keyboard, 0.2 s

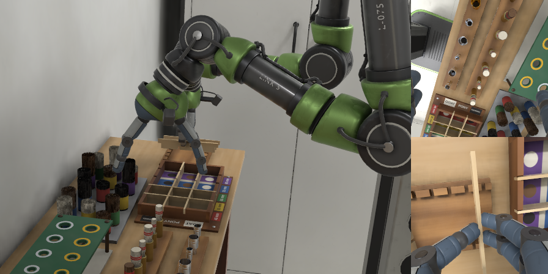R -15 606 1563, 1 100 -10, -16 -9 -98, 0, tips 0 -7 144, 12 8 146, -12 8 147. L -57 453 1043, 0 100 0, -99 0 -13, 126, tips 0 75 145, 12 -74 147, -12 -74 147. Base. Camera 675, 2 36 93, 100 -5 0

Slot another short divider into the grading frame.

R> r4 s45 l1
